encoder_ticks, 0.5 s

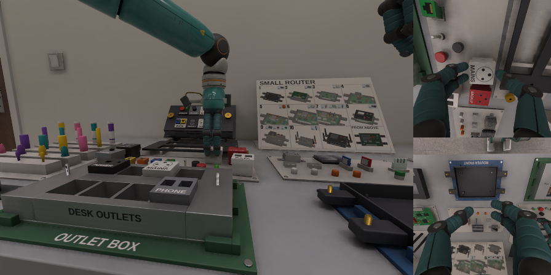R joints 127 85 -65 117 118 -104 -24, 414 -231 216, 0 0 -100, 0 100 0, 30, tips 0 -24 146, 12 23 147, -12 23 147. L joints 133 36 -106 64 -62 75 49, 612 39 41, -1 0 -100, 100 -1 -1, 49, tips 0 33 145, 12 -32 147, -12 -32 147. Torso joints 359. Base. Camera 184 10 134, 98 11 -16, 11 -99 0
3495,3018,1313,3381,3387,861,1775,30,0,-24,146,12,23,147,-12,23,147,3559,2455,843,2778,1341,2904,2605,49,0,33,145,12,-32,147,-12,-32,147,359,0,0,2048

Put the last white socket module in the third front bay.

3495,3018,1313,3381,3387,861,1775,31,0,-24,146,12,23,147,-12,23,147,3559,2455,843,2777,1341,2904,2605,25,0,14,140,12,-17,144,-12,-17,144,359,0,0,2048
